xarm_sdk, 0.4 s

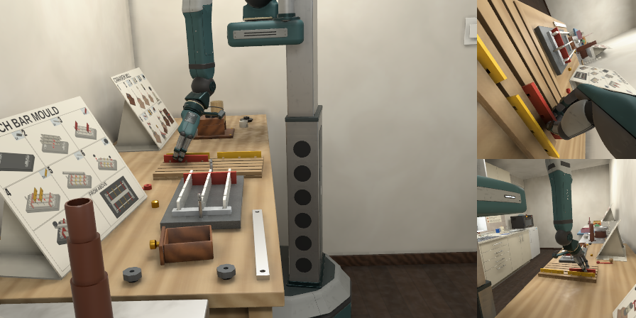R 239 465 39, 39 5 -92, -13 99 0, 3, tips 15 38 124, 21 56 125, 5 57 125. Base. Camera -265 1839 412, 22 -94 -26, -98 -21 -5
arm.set_servo_cartesian([238.6, 465.5, 39.3, -179.9, 23.4, -172.3])
arm.set_gripper_position(30)
arm.move_thumb(15.0, 37.8, 123.8)
arm.move_index(20.5, 55.6, 125.2)
arm.move_middle(4.7, 56.7, 124.7)
base.move(0.0, 0.0, 0.0)

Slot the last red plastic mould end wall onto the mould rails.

arm.set_servo_cartesian([238.2, 465.5, 99.1, -179.9, 23.5, -172.3])
arm.set_gripper_position(0)
arm.move_thumb(16.0, 50.5, 119.5)
arm.move_index(20.1, 46.7, 121.9)
arm.move_middle(4.8, 52.8, 122.8)
base.move(0.1, 0.0, 0.0)
